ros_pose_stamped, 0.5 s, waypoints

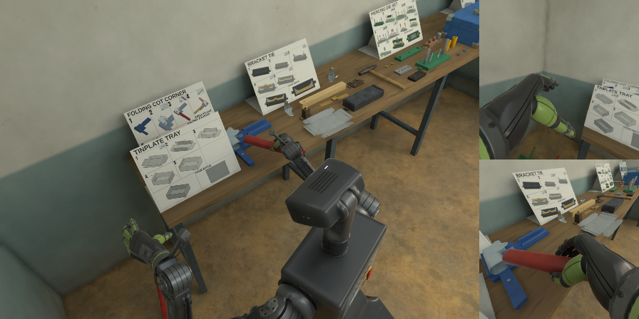R 547 -477 95, 68 1 -73, 12 -99 9, 36, tips 15 21 124, 21 71 125, 3 73 125, -12 72 121, -28 73 109. L 485 246 347, 63 -55 -55, -78 -46 -43, 96, tips 15 12 123, 21 -106 124, 4 -106 125, -13 -107 122, -28 -104 102. Base. Camera -136 473 1172, 49 -51 -70, -78 -62 -9
right_pose: {position: {x: 0.5467, y: -0.4770, z: 0.0951}, orientation: {x: 0.928, y: 0.074, z: 0.364, w: 0.022}}
right_gripper: {position: 0.0359}
right_thumb: {thumb_x: 0.0146, thumb_y: 0.0212, thumb_z: 0.1244}
right_index: {index_x: 0.0207, index_y: 0.0712, index_z: 0.1253}
right_middle: {middle_x: 0.0035, middle_y: 0.0730, middle_z: 0.1253}
right_ring: {ring_x: -0.0125, ring_y: 0.0724, ring_z: 0.1212}
right_little: {little_x: -0.0280, little_y: 0.0727, little_z: 0.1093}
left_pose: {position: {x: 0.4850, y: 0.2461, z: 0.3474}, orientation: {x: 0.711, y: -0.519, z: 0.472, w: 0.043}}
left_gripper: {position: 0.0960}
left_thumb: {thumb_x: 0.0150, thumb_y: 0.0120, thumb_z: 0.1231}
left_index: {index_x: 0.0211, index_y: -0.1056, index_z: 0.1242}
left_middle: {middle_x: 0.0040, middle_y: -0.1062, middle_z: 0.1253}
left_ring: {ring_x: -0.0126, ring_y: -0.1069, ring_z: 0.1215}
left_little: {little_x: -0.0281, little_y: -0.1044, little_z: 0.1022}
base: {forward: 0.0000, left: 0.0000, turn_left: 0.000}

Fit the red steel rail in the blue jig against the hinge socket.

right_pose: {position: {x: 0.5621, y: -0.3956, z: 0.0757}, orientation: {x: 0.924, y: -0.097, z: 0.358, w: 0.091}}
right_gripper: {position: 0.0215}
right_thumb: {thumb_x: 0.0154, thumb_y: 0.0482, thumb_z: 0.1164}
right_index: {index_x: 0.0201, index_y: 0.0581, index_z: 0.1221}
right_middle: {middle_x: 0.0046, middle_y: 0.0638, middle_z: 0.1229}
right_ring: {ring_x: -0.0128, ring_y: 0.0699, ring_z: 0.1206}
right_little: {little_x: -0.0283, little_y: 0.0707, little_z: 0.1094}
left_pose: {position: {x: 0.4849, y: 0.2467, z: 0.3473}, orientation: {x: 0.711, y: -0.519, z: 0.472, w: 0.044}}
base: {forward: 0.0000, left: 0.0001, turn_left: 0.000}
